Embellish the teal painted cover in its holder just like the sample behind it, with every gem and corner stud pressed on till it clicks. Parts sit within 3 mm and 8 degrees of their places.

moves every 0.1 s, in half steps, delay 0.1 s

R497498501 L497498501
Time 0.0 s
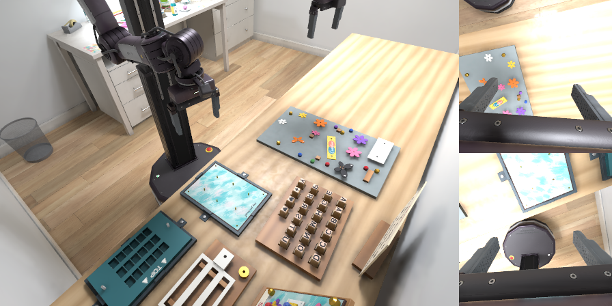C546 R470614389500600500417500444110e406580449 L574589474500600500583500556110e545478531

B502500496
B507501486
R496500498 B513501473
B519501461
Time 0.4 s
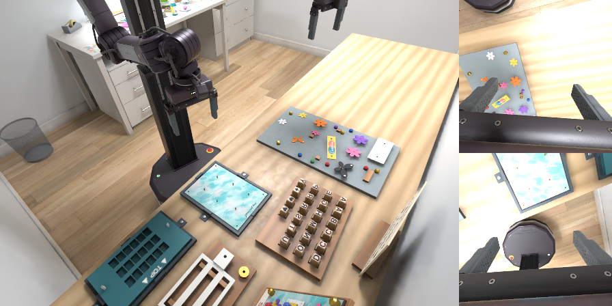C546 R467614386500600500415500447110e406580447 L574589467500600500585500553110e548478523

B525501450
B530502440
B533502433
B535501429
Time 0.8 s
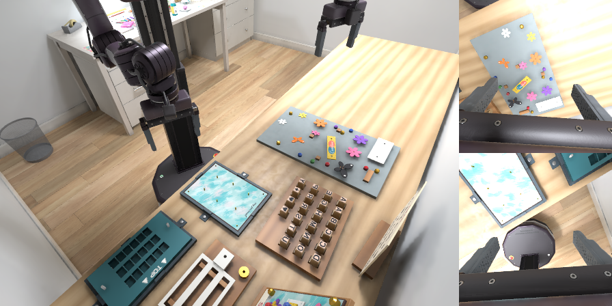C546 R452615368500600500407500463110e403580440 L572590428500600500593500537110e556478490

B536501428
B535501428
B534501431
B531501437
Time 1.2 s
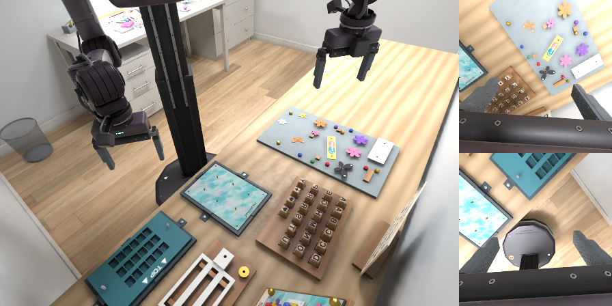C546 R429614351500600500401500485110e397580433 L560590384500600500599500515110e558478448

B527501446
B522501456
L498496508 B516501467
B509501480
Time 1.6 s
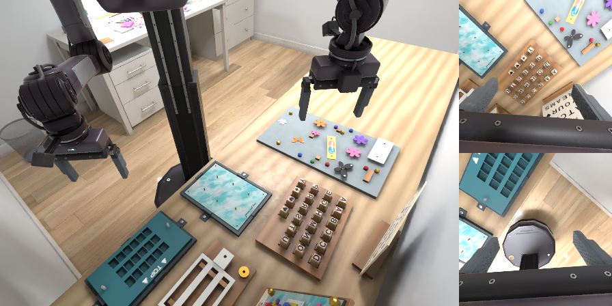C546 R413615343500600500400500499110e392580430 L546590357500600501600500501110e554478421

B503501492
hold
hold
hold
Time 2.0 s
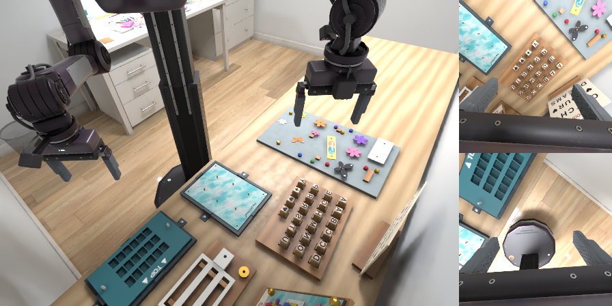C546 R412614344500600500400500500110e392580429 L545589356500600500600500500110e554478419

hold
hold
hold
hold
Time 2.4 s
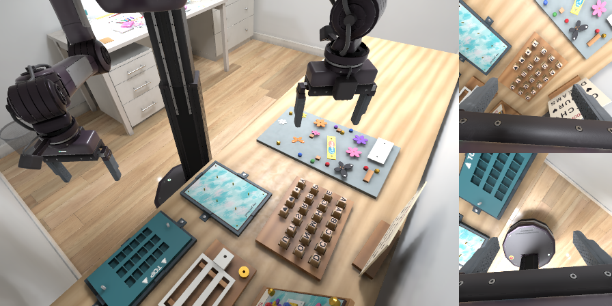C546 R411615343500600500400500500110e392580429 L545590355500600501600500500110e553478418

hold
hold
R497500501
R497510501e501508494 L497508501e497512492
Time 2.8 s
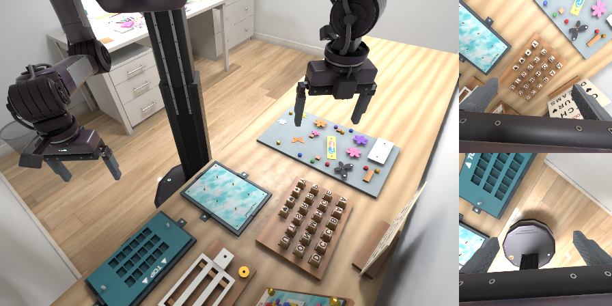C546 R411614343500600500400500500110e392580429 L545589355500600500600500500110e554478418

R497524501e500524496 L497524501e496526494
R498538504e500536496 L498538504e496540494
R499548502e497540496 L498546504e497546492
R499548502e497540496 L498548504e496546489
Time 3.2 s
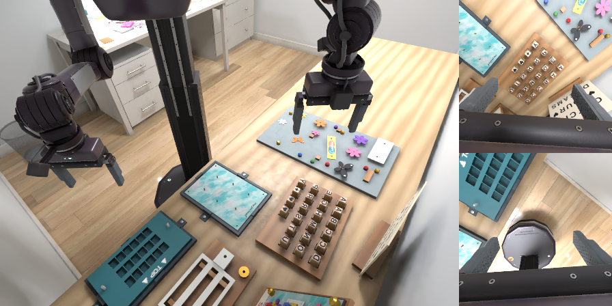C546 R411623343500600500400500500110e392587429 L545598355500600501600500500110e554485418

R496542503e500538496 L497542501e497544492
R496538503e500538496 L497534501e496540494
R499538502e500538496 L498534504e496540494
R499536502e501538494 L498536504e496540494
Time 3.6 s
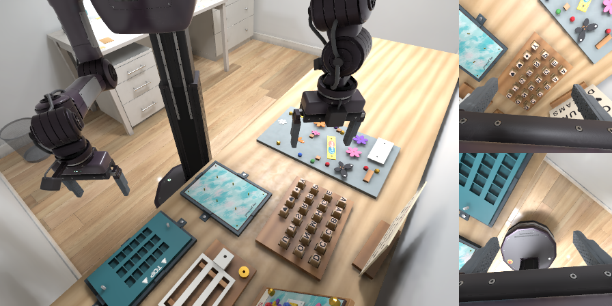C546 R411632343500600500400500500110e392596429 L545607355500600500600500500110e553495418

R498532504e501538494 L498534504e497540496
R499522502e504534493 L499520502e496532498
L498506504
hold
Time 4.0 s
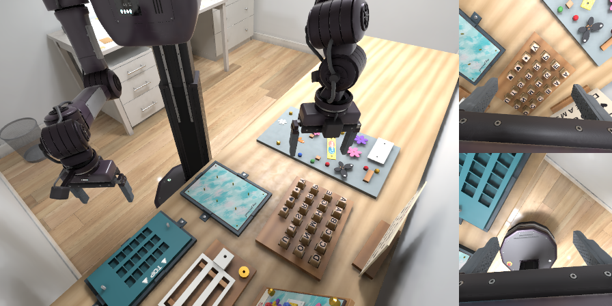C546 R412638343500600500400500500110e392603429 L545613355500600500600500500110e553501419

L496498503
hold
hold
hold
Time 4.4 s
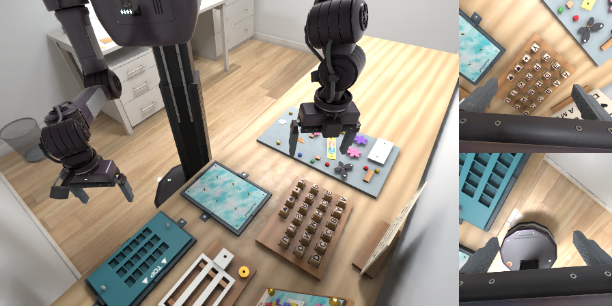C546 R411637343500600500400500500110e392603429 L545612355500600500600500500110e553501418

L501496503
L506494505499500497500
L513492509499502497500
L519490512498502495500
L527488514498502495500
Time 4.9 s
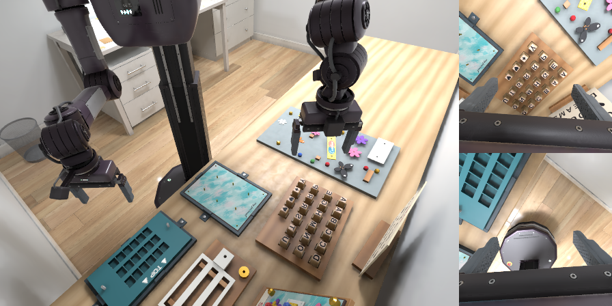C546 R411637343500600500400500500110e392603429 L548611356501600500600499499110e554500420

L532486516499504493500e499488511
L537482519497504492500e497484514
L542480524497504492500e501486521
L546480528498504490500
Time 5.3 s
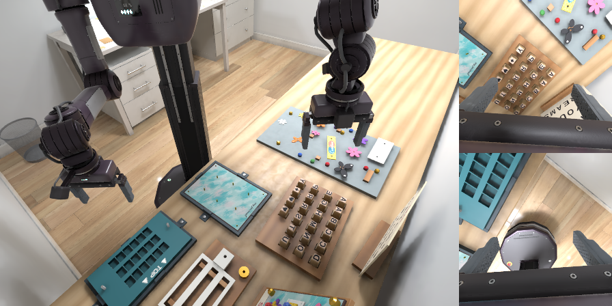C546 R411637343500600500400500500110e392603429 L556608359507600498600493497110e555497425

L548480533498504490500
L550482539500504491500
L551482541501506489500
L549484545501506489500
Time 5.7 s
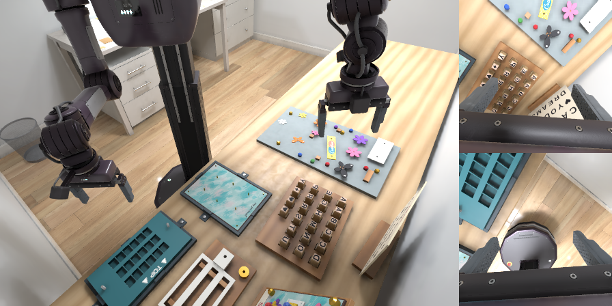C546 R411637343500600500400500500110e392603429 L567605367513599497599486493110e557495434

L546486550502506492500
L542490555504506493500e507498539
L538496557504508493500e510504543
L533502559503508495500e510508546
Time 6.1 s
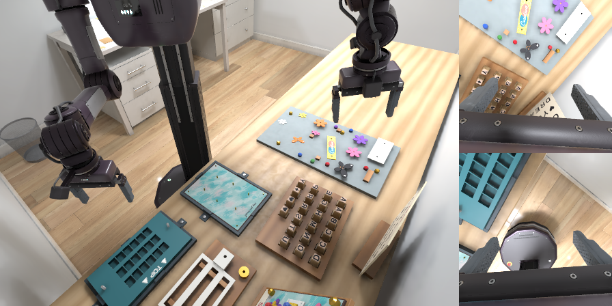C546 R411637343500600500400500500110e392603429 L577602377519598498597481488110e558495444

L526506560504508497500e510512546
L518510561505510498500e510518546
L510516559505512498500e511524544
L501520556504514500500e510526546
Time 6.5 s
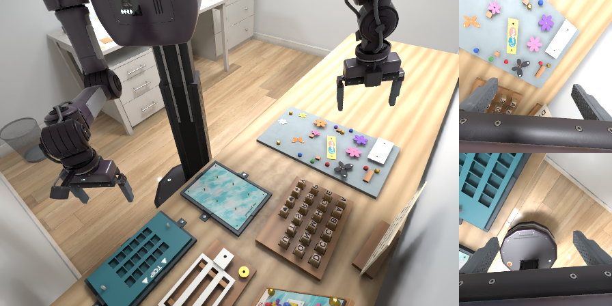C546 R411637343500600500400500500110e392603429 L583605390521598499596479480110e560498456

L493526553505514503500e510530541
L486530549506516505500e511536535
L478532543506518505500e511538532
L472534537504518505500e510540530
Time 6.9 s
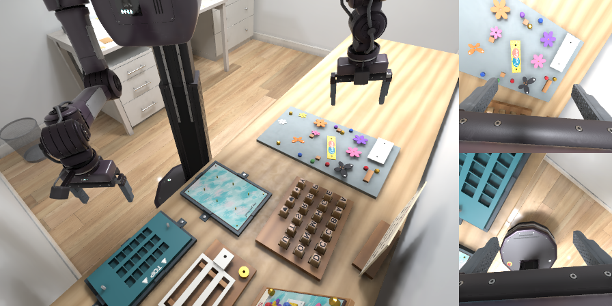C546 R411637343500600500400500500110e392603429 L582611401518598501593483467110e562504465

L466534532505520507500e510540525
L462534526504522509500e509540522
L459534524503524508500e507544522
L455532518503524508500e507542517
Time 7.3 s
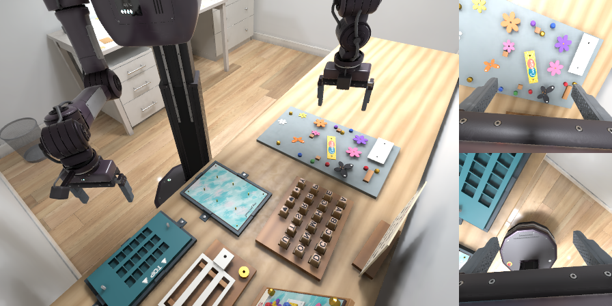C546 R411637343500600500400500500110e392603429 L574619408513599501587490452110e563513471

L453530512503524508500e507538508
L454528510502524505500e505538507
L454524506502524505500e505534503
L453520503501524507500e504534500
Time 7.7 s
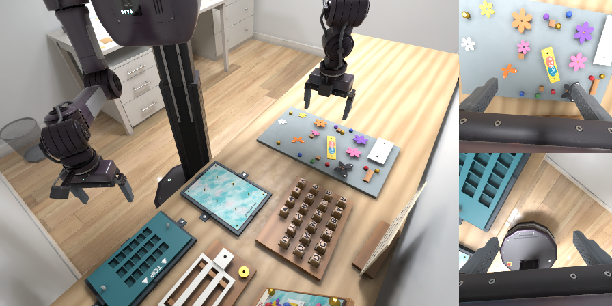C546 R411637343500600500400500500110e392603429 L564626410508600501577495436110e565521473

L456518502501522507500e504532500
L460516500500522504500e505530496
L462514499500520504500e505526496
L466510501500518504500e503522495
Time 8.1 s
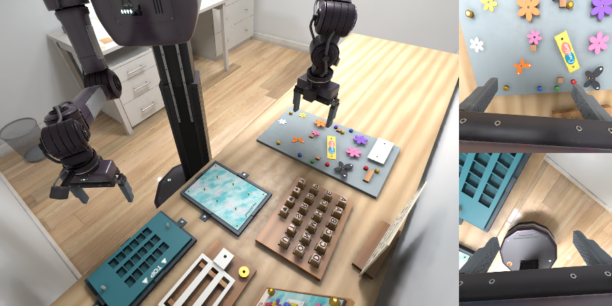C546 R411637343500600500400500500110e392602429 L555631410503600501565499424110e565527473

L469508500498518504500e503518495
L471506499499516502500e503518495
L479504498499512502500e503514495
L482504500499510502500e502512496
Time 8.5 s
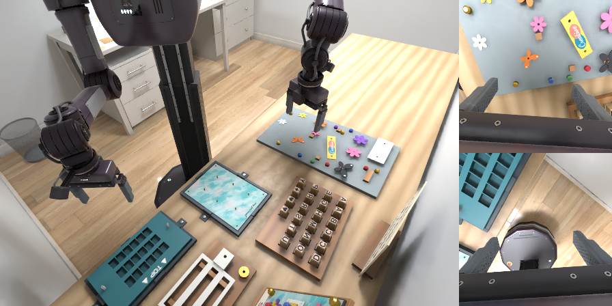C546 R411637343500600500400500500110e392603429 L549633409501600500554500416110e566531473

L486502502499508502500e505506496
L490500502e503504495
L493498501500502500500e505504496
hold
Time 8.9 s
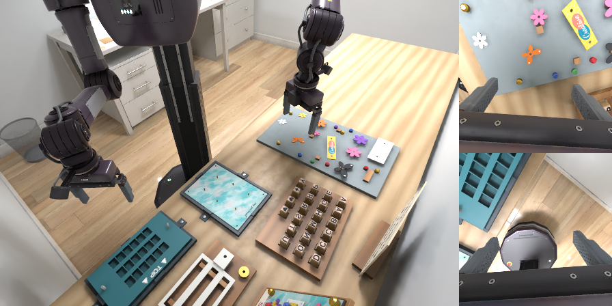C546 R411637343500600500400500500110e392603429 L547633409500600500550500414110e566532473

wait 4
L498498504
hold
hold
L479508505500500500460
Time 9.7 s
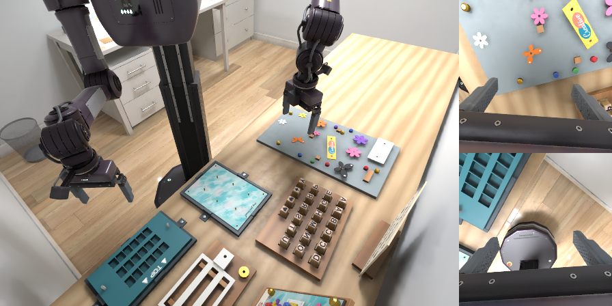C546 R411637343500600500400500500110e392603429 L546633409500600500550500413110e566532473

L461520510500500500460
L449534512498500499460
L444544512
L454550510500500500460
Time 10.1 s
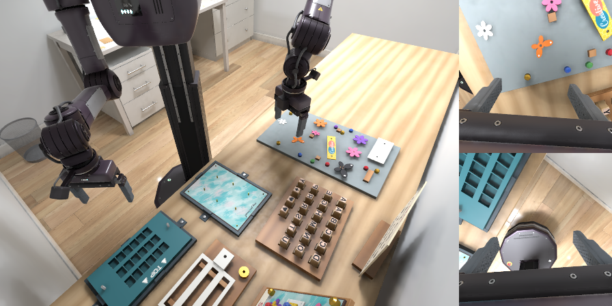C546 R411637343500600500400500500110e392603429 L537641411500600500550500413084e567532466

L472550506499500502460
L487542503499500502460
L496530503500500500471
L499514502
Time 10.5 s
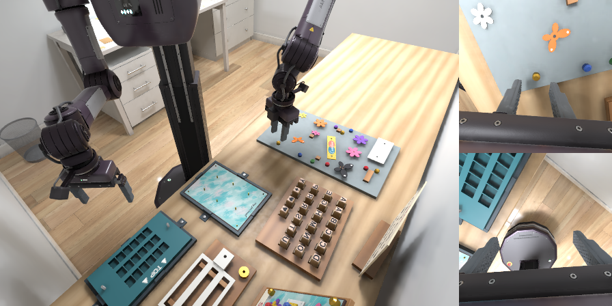C546 R411637343500600500400500500110e392603429 L533651412500600500550500413027e568533458

L498502504
hold
hold
hold
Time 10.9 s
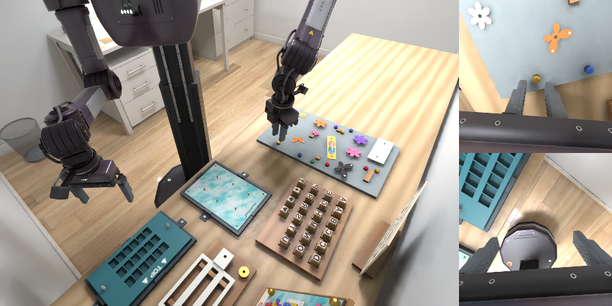C546 R411637343500600500400500500110e392603429 L533651412500600500550500413026e568533458

L497502501
L497506501
L499508502
L500508500
L499508502
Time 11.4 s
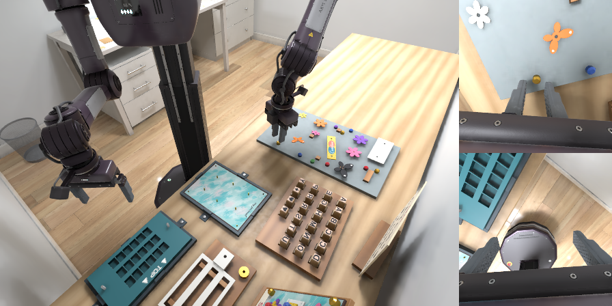C546 R411637343500600500400500500110e392603429 L533653412500600500550500413026e569534456

L499508502
L499508502
L496510503
L496510503
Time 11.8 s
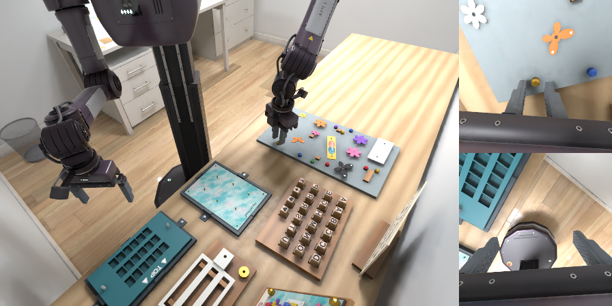C546 R411637343500600500400500500110e392603429 L533655412500600500550500413026e569534454

L499508502
L499506502
L499508502
L497508501
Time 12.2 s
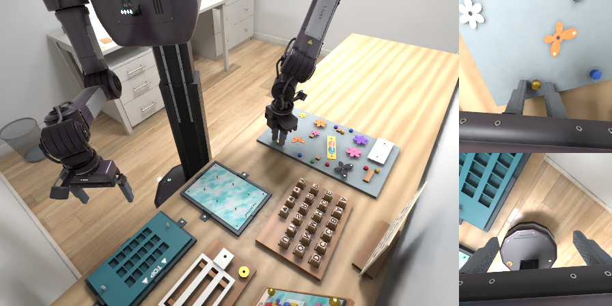C546 R411637343500600500400500500110e392603429 L533657412500600500550500413026e569535452

L497508501
L499508502
L499508502
L499498502
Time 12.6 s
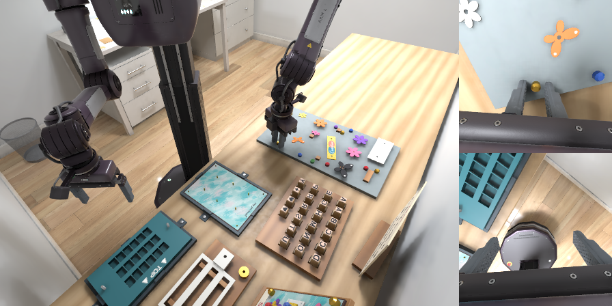C546 R411637343500600500400500500110e392603429 L533659412500600500550500413026e569535451

hold
hold
hold
hold
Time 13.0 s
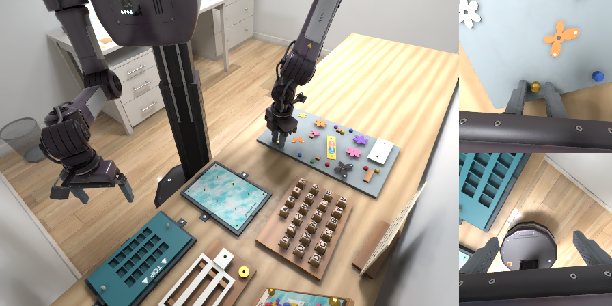C546 R411637343500600500400500500110e392603429 L533659411500600500550500413026e569535451

hold
L498496504
L499494502500500500474
L497494501
L497496501
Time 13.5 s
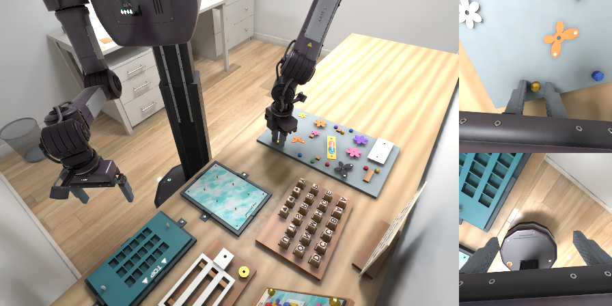C546 R411637343500600500400500500110e392603429 L533658412500600500550500413026e569535451

hold
hold
hold
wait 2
L499480502
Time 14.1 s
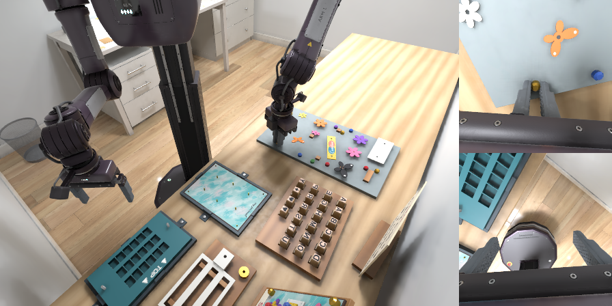C546 R411637343500600500400500500110e392603429 L533658412500600500550500413013e569535451

L497460496
L488452476
L479452449
L470464422
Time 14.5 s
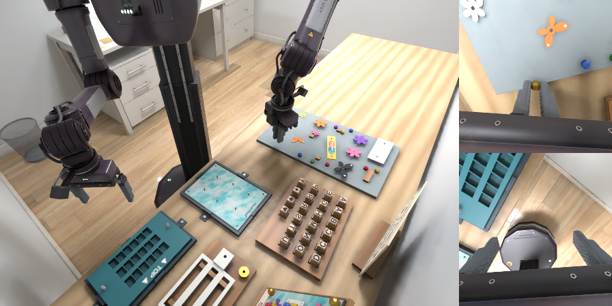C546 R411637344500600500400500500110e392603429 L531648406500600500550500413013e569534452

L465480401
L460492392
L460496392
L460498397
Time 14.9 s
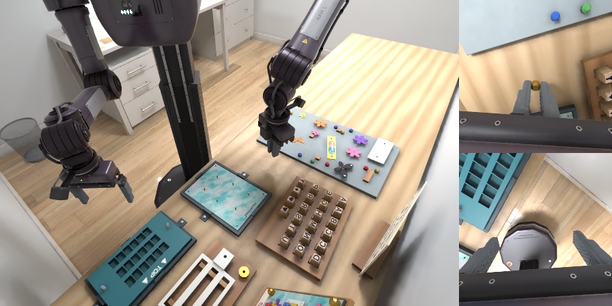C546 R411637343500600500400500500110e392603429 L523646382500600501550501413013e565538429

L463500405
L467506416e459506417
L472514427
L481524445
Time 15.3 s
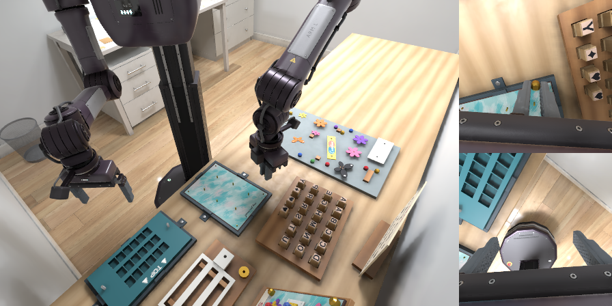C546 R411637343500600500400500500110e392603429 L516648362500600500550500413013e557540411

L489534470
L495532488
L498524499
L499512502
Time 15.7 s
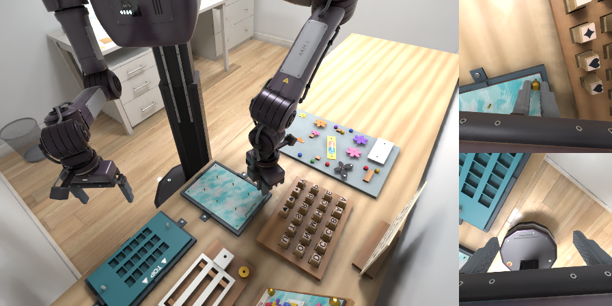C546 R411637343500600500400500500110e392603429 L515655358500600500550500413013e553544406

hold
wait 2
L498498504
L498500504
L500502504
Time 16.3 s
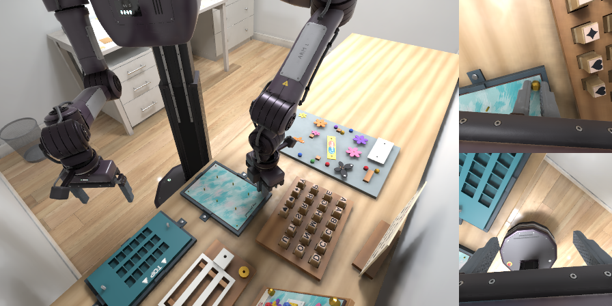C546 R411637343500600500400500500110e392603429 L515656358500600500550500413013e553544406

L498504504
L499504502
L499504502
hold
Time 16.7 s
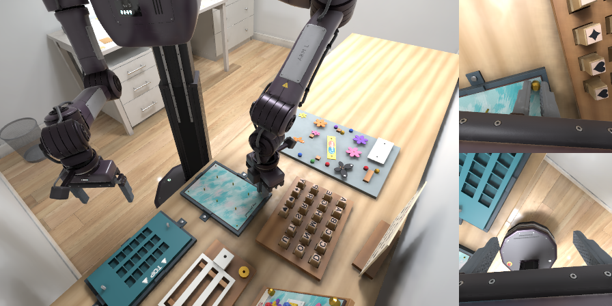C546 R411637343500600500400500500110e392603429 L515657358500600500550500413013e552545406

L497500501
hold
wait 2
L498502504
L498506504
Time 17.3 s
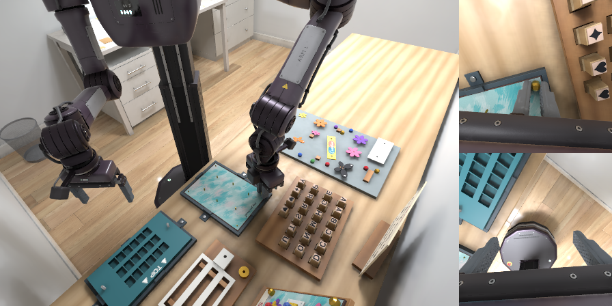C546 R411637343500600500400500500110e392603429 L515658358500600500550500413013e552545406

L497508501
L497510501
hold
L499510502
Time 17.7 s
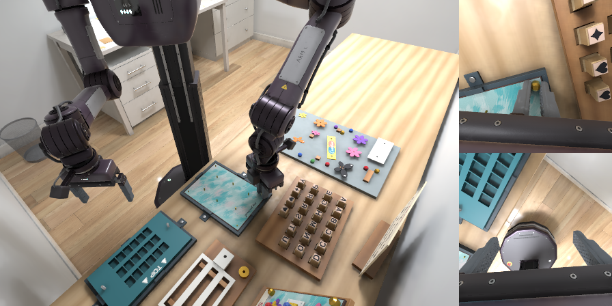C546 R411637344500600500400500500110e392603429 L515658358500600500550500414013e552545406

hold
hold
hold
L498504504
L499500502500500500510
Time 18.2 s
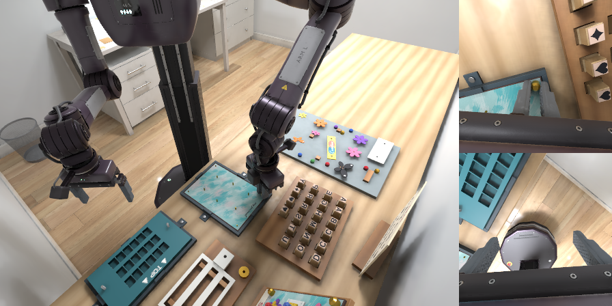C546 R411637343500600500400500500110e392603429 L515658358500600500550500414013e552545406

L499498502500500500509
hold
hold
hold
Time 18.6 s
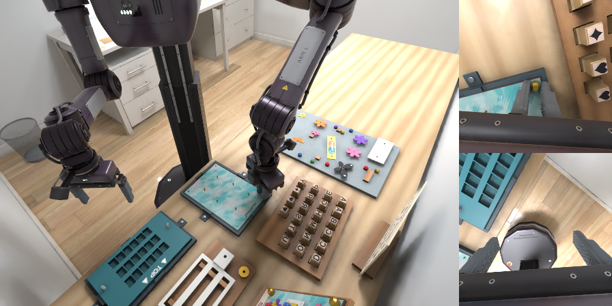C546 R411637343500600500400500500110e392603429 L515658358500600500550500414022e552545406

L496498503
L496494503
L498478504
L501460507
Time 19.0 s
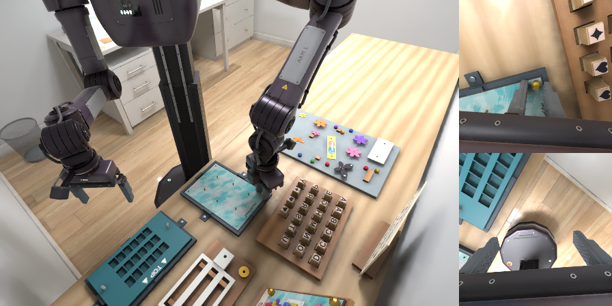C546 R411637343500600500400500500110e392603429 L515656358500600500550500413022e553544406

L510450530
L519450559500500500504
L532464588
L540480606
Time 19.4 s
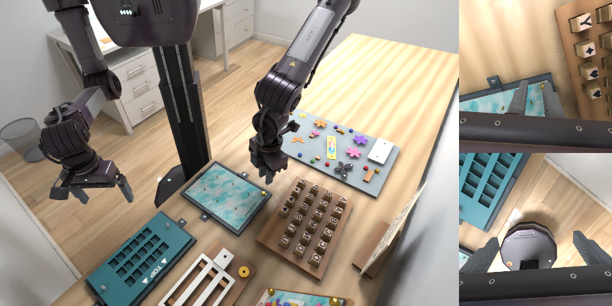C546 R411637343500600500400500500110e392603429 L519647370500600500550500414026e561540419

L543492614
L541498613
L540500612
L541500613
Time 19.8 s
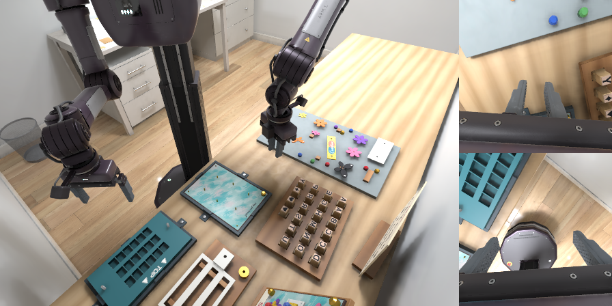C546 R412637343500600500400500500110e392603429 L529646395500600500550500413026e568536444

L541500613e500474623
L541500613
L540498612
L542500616
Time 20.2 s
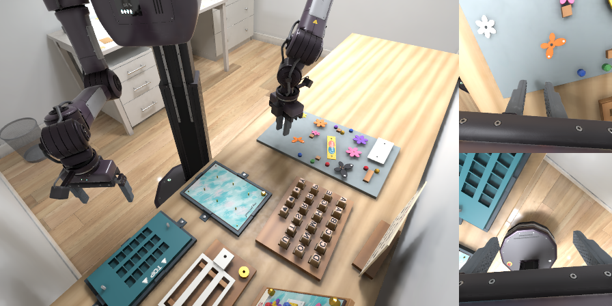C546 R411637343500600500400500500110e392603429 L539646420500600500550500413026e566529471

L542500611e457458602
L539500605e453458588
L534502596e457458568
L532506583e466466545
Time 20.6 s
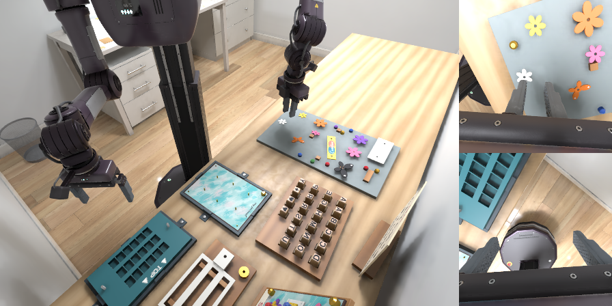C546 R411637343500600500400500500110e392603428 L548646443500600500550500413026e556519491

L524514564
L517522547
L509526527
L503524508
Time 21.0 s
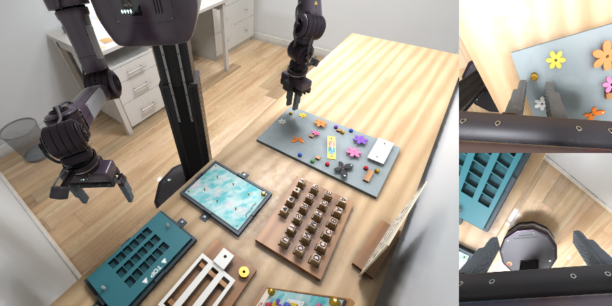C546 R411637343500600500400500500110e392603428 L552651454500600500550500413026e554517494

L497512501
hold
hold
hold
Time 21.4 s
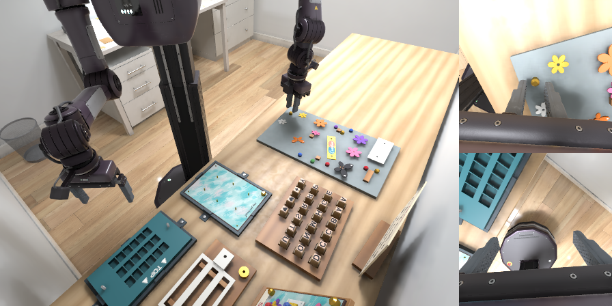C546 R411637343500600500400500500110e392603428 L552653453500600500550500413026e555518493

L496506500
L494514499
L496518500e507516495
L497516501
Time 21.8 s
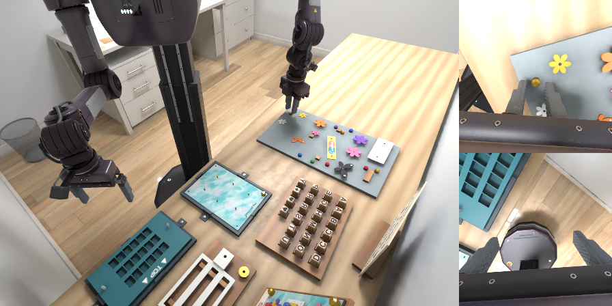C546 R411637343500600500400500500110e392603428 L551655453500600500550500413026e556521492

L499512502
L497510501
L496508503
L498504504
